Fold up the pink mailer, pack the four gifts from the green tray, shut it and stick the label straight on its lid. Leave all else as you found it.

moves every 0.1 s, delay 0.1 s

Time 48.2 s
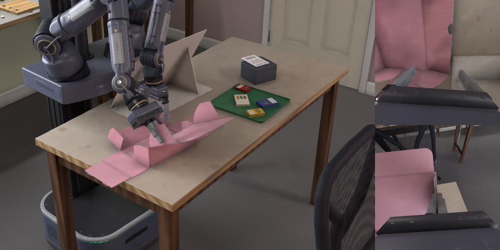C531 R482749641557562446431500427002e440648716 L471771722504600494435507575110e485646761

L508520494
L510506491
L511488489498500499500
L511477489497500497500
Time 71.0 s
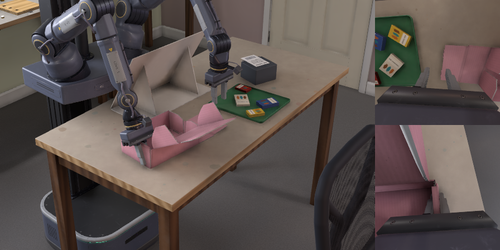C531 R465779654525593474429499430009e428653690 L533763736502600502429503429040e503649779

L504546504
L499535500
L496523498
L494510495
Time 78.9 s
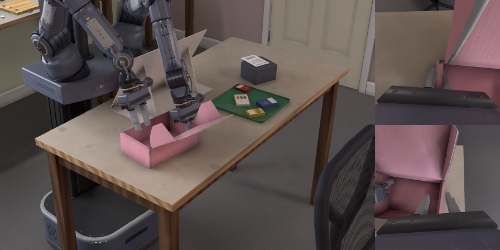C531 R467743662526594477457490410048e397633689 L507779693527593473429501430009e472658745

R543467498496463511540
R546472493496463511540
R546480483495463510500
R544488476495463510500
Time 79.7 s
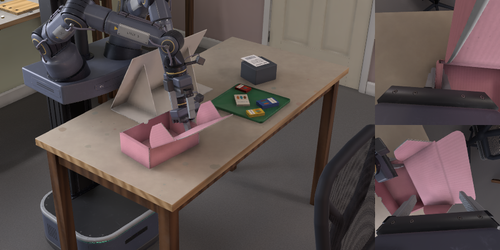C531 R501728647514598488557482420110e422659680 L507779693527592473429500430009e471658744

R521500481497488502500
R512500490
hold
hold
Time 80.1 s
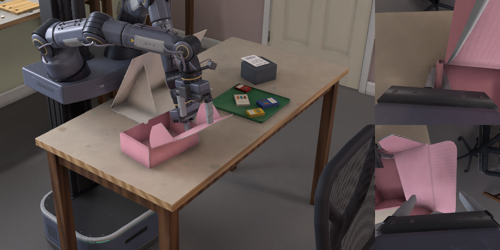C531 R509729640513598488569482430110e431669682 L507779693527592473429500430009e471658744

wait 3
R499500500
hold
R499499500
hold
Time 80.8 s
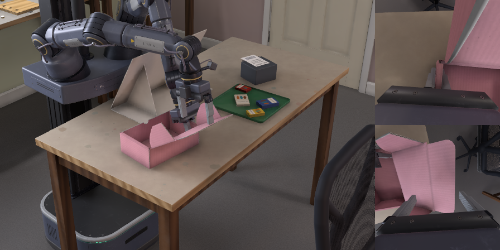C531 R509729640513598487569482430110e430668682 L507779693527592473429500430009e471658744

hold
R500512497501500501500
R500525494501501501497
R501531495
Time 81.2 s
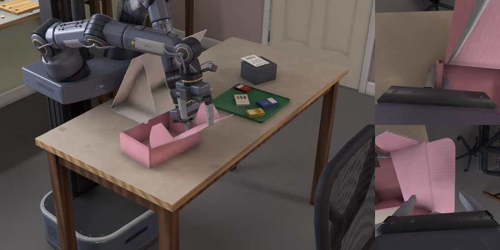C531 R509734639512599488569483429110e432672682 L507779693527592473429500430009e471658744

R502525497
R501516498
R500507499499500500497
R501504498497500497500
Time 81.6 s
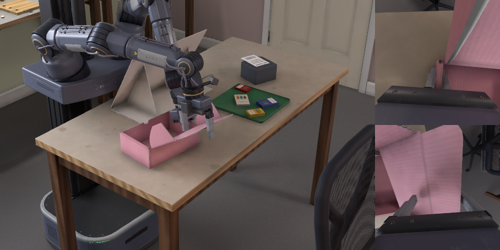C531 R510741638512599488568483429105e433677681 L507779693527592473429500430009e471658744

R502505499494500495497
R496500503492500492500
R490495510490500490497e468461490
R487495511489500489500
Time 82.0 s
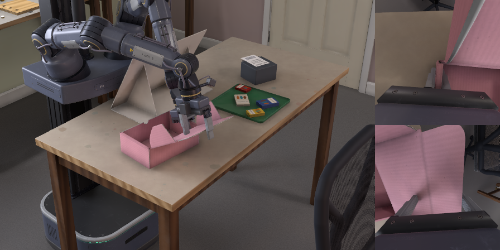C531 R509741638522595477566468432100e425666678 L507779693527593473428500430009e471658745

R491506509488500489497
R495514507490500490500
R496515508495499495500
hold
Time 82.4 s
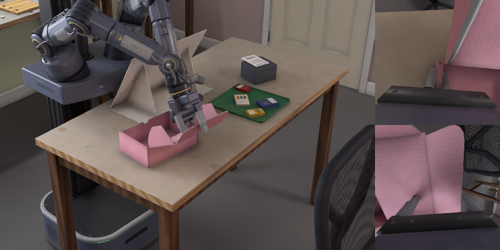C531 R507743640535586464559450437098e419656679 L506779693526593473428500431009e472658745

R499503505500499501497
R500502504
R500502504501499501497
hold
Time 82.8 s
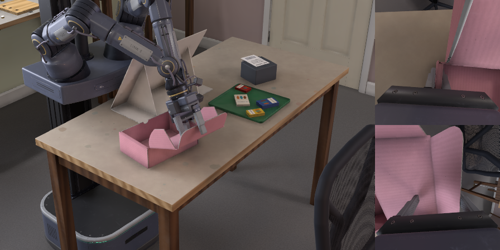C531 R506743640535587464560450437094e419656679 L506779693526593473428500431009e472658745

R500502504500499501497
hold
R500502504500500501497
hold
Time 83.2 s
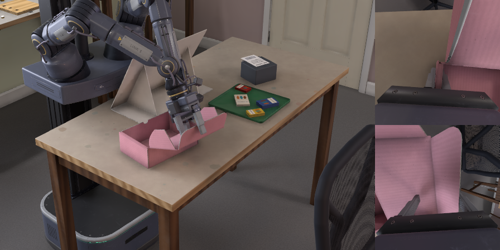C531 R506743640534587464560450437090e419656679 L506779693526593473428500431009e472658745

R501502503500499501497
hold
R500502503500499500497
hold
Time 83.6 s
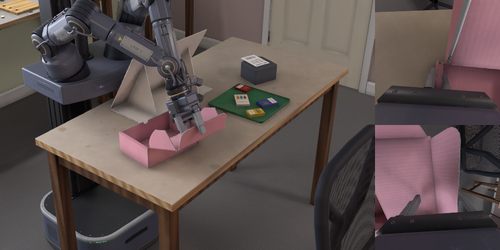C531 R507743640535586464560450438085e419656679 L506779693526593473428500430009e471658745

R500501503501500501497
hold
R500501503500500501497
hold
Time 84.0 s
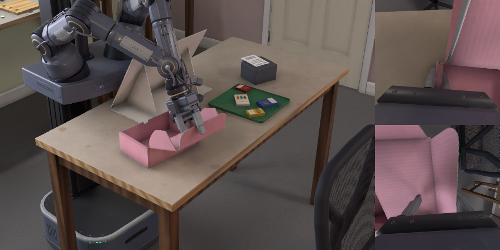C531 R506743640535587464560450437080e419656679 L506779693526593473428500430009e471658745

R500502503500499501497
hold
R500502503500500500497
R500501503500500500500
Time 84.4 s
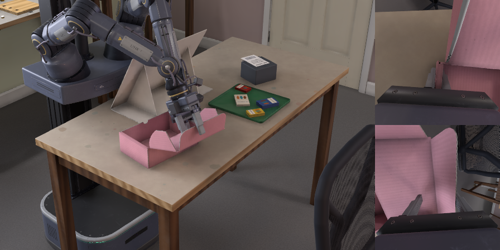C531 R506743640535587464560450437076e419656679 L506779693526593473428500430009e472658745

R500501503500499501497
hold
R500501502500500501497
R500503502499500499460
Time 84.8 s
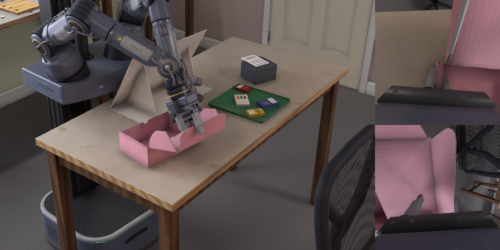C531 R506743640535587464560450438071e419656680 L506779693526593473428500430009e472658745

R500506502496500496460
R499509503493500494460
R499509503492500493460
R500509502492500493471
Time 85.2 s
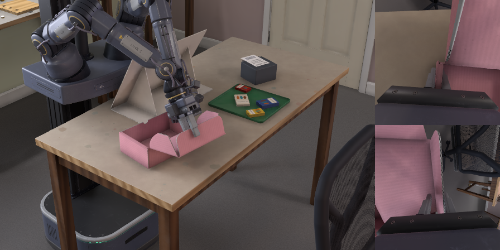C531 R506746641541581457556441442014e421653683 L506779693526593473428500430009e472658745

R500509501492500492500
R500509499492500493500e519496521 L500507500
R499509499492500493500e515502514
R497512499492501493500e508509500
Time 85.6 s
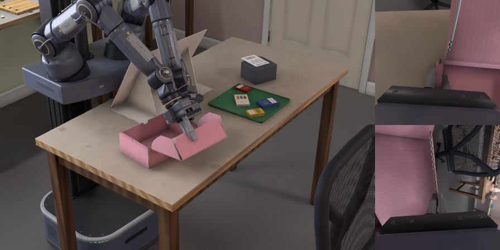C531 R506750641549571450550430449002e427651691 L506779693526593473429500430009e472658745

R498513500490501492500e499517484
R499512500489501490500e493524473
R498512500487501488500e494529473
R498511501486500486500e499532478
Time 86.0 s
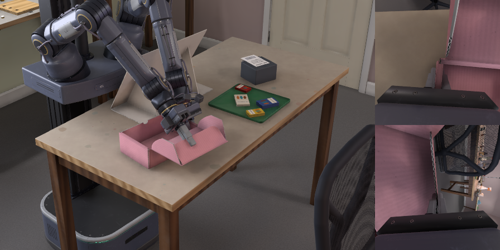C531 R505755642557557441540418459002e425659683 L506779693526593473428500430009e472658745

R498508502488500488500e502528485
R498503501492500492538e501520490
R499500500496500496500
R500499500498500498500
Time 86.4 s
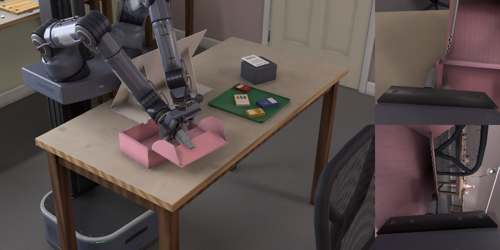C531 R505758643563542435529409470002e426667678 L506779693526593473428500430009e472658745

hold
hold
hold
R499499501
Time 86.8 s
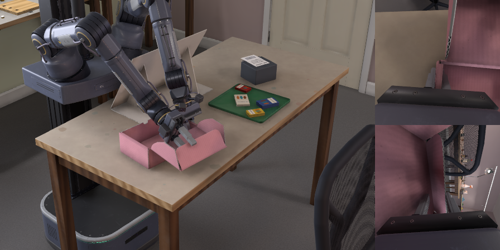C531 R505757642563541434529409470040e426667678 L506779693526593473428500430009e471658745

R497488503505500505500
R494475505510500511500
R492461508512500513500
R489458511513500513500e491443540
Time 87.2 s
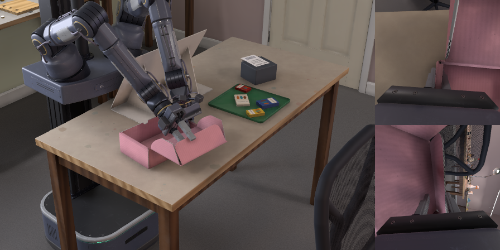C531 R503749644558555440539417461040e422654684 L506779693527593473428500430009e472658745

R490461512511501511500e497451546
R492467510509501508500e498464541
R494473508507500506500e493477524
R493475507506500505500e484484506
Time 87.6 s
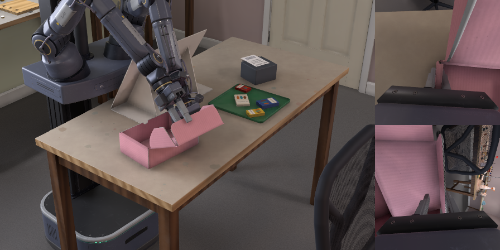C531 R500735648550570448549428450040e419637699 L506779693526593473428500430009e472658745

R492473507507501507500e474489490
R491468508509501510500
R492465509511500511500
R494475508508499508500
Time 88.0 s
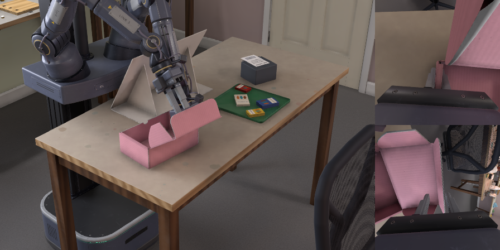C531 R497722651541580457555441442040e408634694 L506779693527593473429500430009e472658745

hold
R499499502501499501500
hold
hold
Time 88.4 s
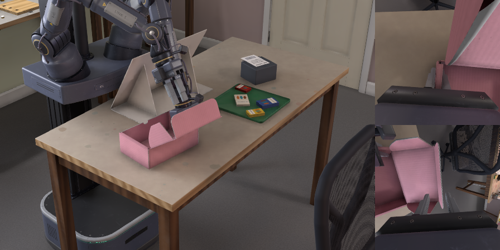C531 R496719652539583460558445440040e406634692 L507779693527593473429500430009e471658745

hold
hold
hold
R500500502
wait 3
R493491497502504501540 L500503501498499499506
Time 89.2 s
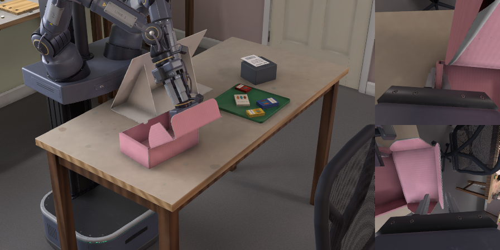C531 R496719652539583460558444440040e406634693 L507779693527593473429500430009e471658745

R485483493504508502540 L500500501
R476485488504509502540 L499499501
R471494486504509502540 L500499500
R469502484505509502540 L503500500499503499500
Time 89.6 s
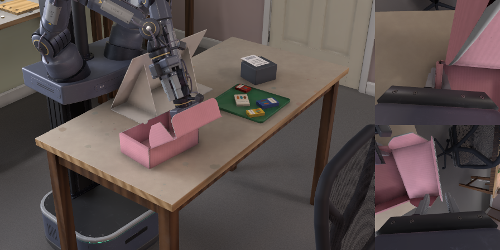C531 R489715648533586461553449432044e400632692 L507779693527592472429500430009e471658745

R470504484505509503540 L507500500500506499500
R470505484504509503526 L511500501499509499500
R470505485504509502500 L512500502499510499500
R469505485504509502500 L514500502499512499500
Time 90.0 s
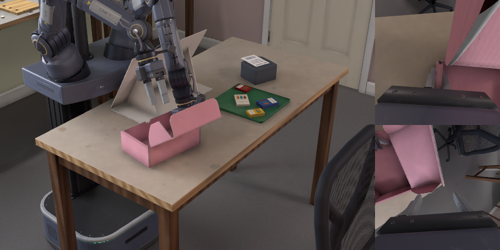C531 R477716641525589463545455423080e395631691 L510779693524592471423500436009e478658748

R470504485504509502500 L514500501499514499500
R470504485505509503500 L515500501499515499500
R470505485505509503500 L514500502499515499500
R470504485504509502500 L514500501498515499500
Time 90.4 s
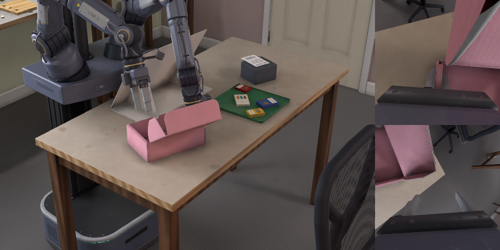C531 R464719635517593466536462415091e391631689 L515779693518593467412500452009e492660756

R470504485504509502500 L513499501498515499500
R470504485504509503500 L512500501498515499500
R471505485504509503500 L511500501499515500500
R471505486505509502500 L509500501499513500500
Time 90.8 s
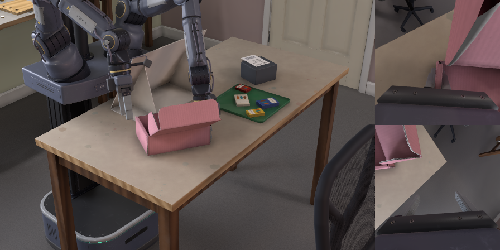C531 R451721628510595470525469408091e387632687 L520779693510593464404500472009e505666766

R470504485505509502500 L507499501498512499500
R473503487504508502500 L505499500498510499500
R479503490502506502500 L504500501499508500500
R487502494501504501500
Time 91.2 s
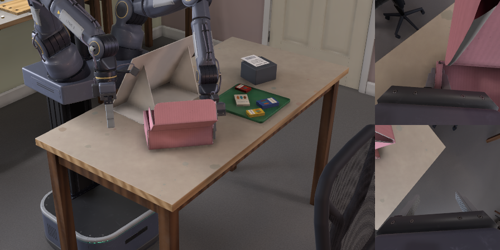C531 R440723622504597475515475404091e385633685 L523779693505593462401500488009e511670771

R493500498501502500500
R497499500
hold
hold
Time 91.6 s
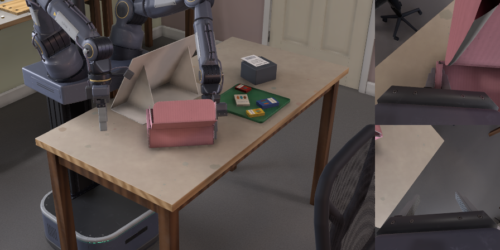C531 R437723621503597477512476404091e384633685 L524779694504593462400500490009e511671772

hold
L499500501498500500531
hold
hold
hold
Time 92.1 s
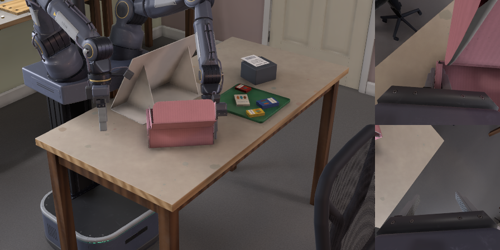C531 R437723621503597477512476404091e384633685 L523779694503592462400500490026e512670772

hold
hold
L500497501
L500490501
L500473500
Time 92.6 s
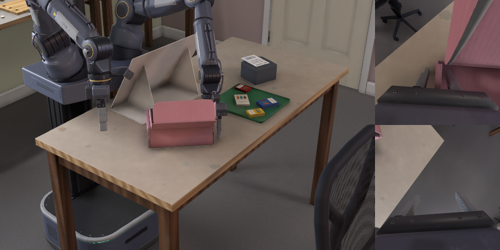C531 R438723621503597477512476404091e384633685 L523778694503592461400500490040e512670773

L500451500
L505440507502498500540
L513442518505496501540e496470525
L524459533509492503540e501481526
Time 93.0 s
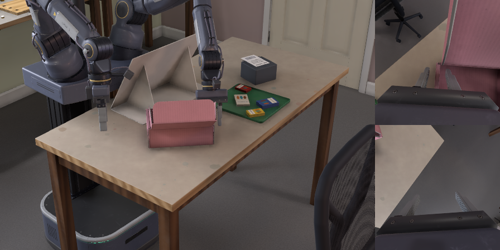C531 R437723621503597477512476404091e384633685 L525759695504593463401500489040e509656781

L535482546512489504540
L541499554513487504540
L541508555514487504540
L541512555514486504528
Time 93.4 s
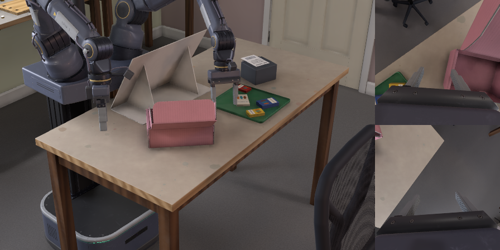C531 R438723621503597477512476404091e384633685 L539752713504598479404498473083e512655789

L540517554514486504500
L537519549512488504500
L530517540508492503500
L521513528504496501500
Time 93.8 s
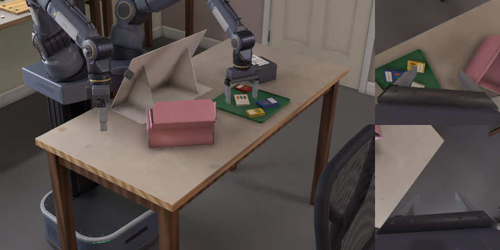C531 R438723621503597476512476404091e384633685 L556759734500600497410499456104e516661791

L512508517
L504503507
hold
hold
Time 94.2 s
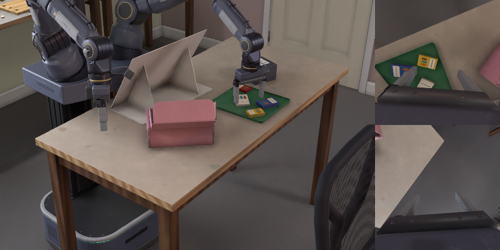C531 R438723621503597476512476404091e384633685 L560762740500600500411500454104e517663792

hold
B500504499
B498515498
B497531495
L501500504500500500500 B496545493
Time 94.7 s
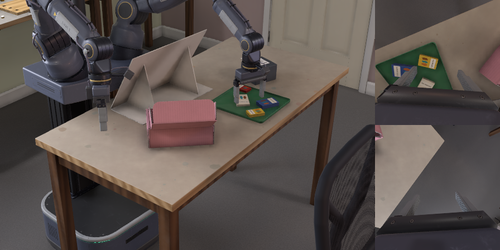C531 R438724623503597477512477403091e387633690 L562762741500600500411500455104e521663796

L502500504 B495554492
B494558491
B494556491
B495548492
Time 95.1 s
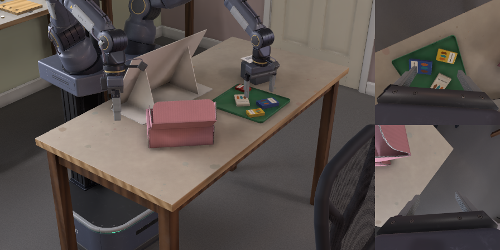C531 R449723641502597476510476403091e398633708 L575762756500600500410500457104e535663811

B497535495
B498521497
hold
hold
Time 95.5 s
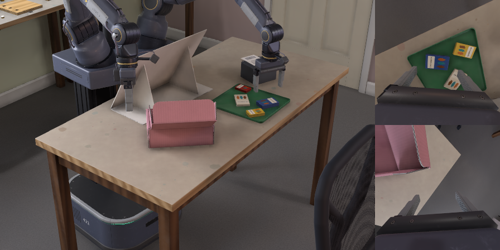C531 R455723651502597476508476403091e404633717 L583763765500600500409500458104e541663818

R498500500500500500500
hold
hold
hold
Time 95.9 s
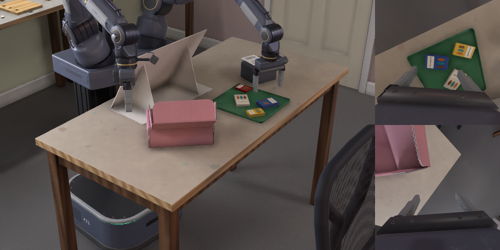C531 R454723650502597476508476403091e404633716 L582762764500600500409500458104e541663818

hold
hold
L500516500500501500500
L502533500
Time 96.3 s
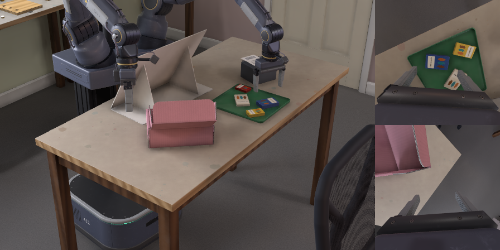C531 R454723651502597476508476403091e404633716 L582764764500600500409500458104e541664817

L502538501
L501530501
L499523500
L499515500
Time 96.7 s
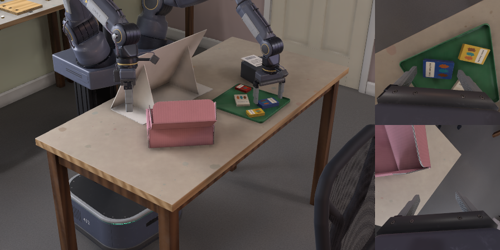C531 R454723651502597476508476403091e404633716 L583778764500600500409500459104e544673815

L499508500
L499502501
hold
L499499501500500500497
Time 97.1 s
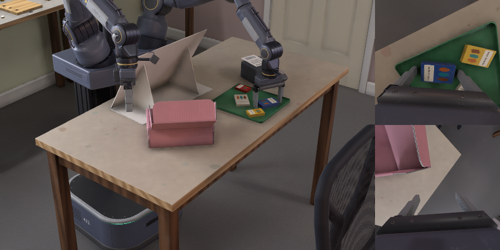C531 R454723651502597476508476403091e404633716 L583780764500600500409500459104e544675814

hold
hold
hold
L499499501500500500497
hold
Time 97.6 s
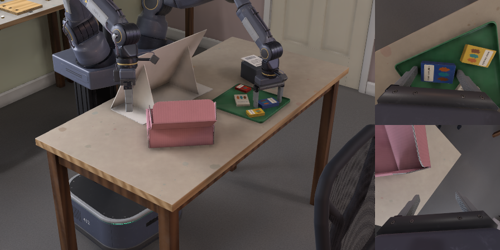C531 R454723651502597476508476403091e404633716 L583780764500600500409500459098e544675814

L500499501500500500497
hold
L499499500499500500497
hold
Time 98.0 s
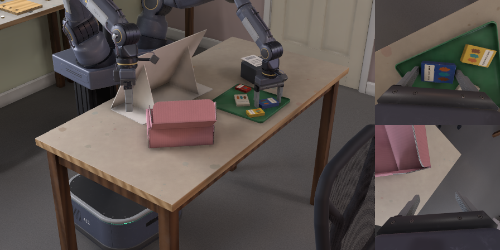C531 R454723650502597476508476403091e404633716 L583780764500600500409500459092e544675814

L499499501500500500497
hold
L500499501500500500497
hold
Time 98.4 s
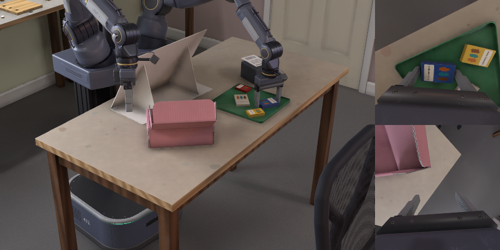C531 R454723650502597476508476403091e404633716 L583780764500600500409500459086e544675814

L499499501500500500497
hold
L499500500500500500497
hold
